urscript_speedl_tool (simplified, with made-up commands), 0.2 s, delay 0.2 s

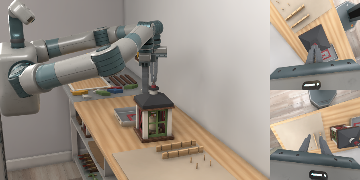R 42 570 1747, 0 100 0, 8 0 100, 39. L 91 609 2021, 0 100 0, -100 0 7, 5. Base. Camera 918, 0 31 95, 100 1 0

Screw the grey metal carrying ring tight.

right: speedl(in_tool([0.000, 0.000, 0.000, 0.00, 0.00, 0.00]), a=5)
right: rq_move(177)
left: speedl(in_tool([0.001, -0.002, 0.001, 0.03, -0.02, 1.29]), a=5)
left: rq_move(255)
set_base([0.000, 0.000, 0.00])
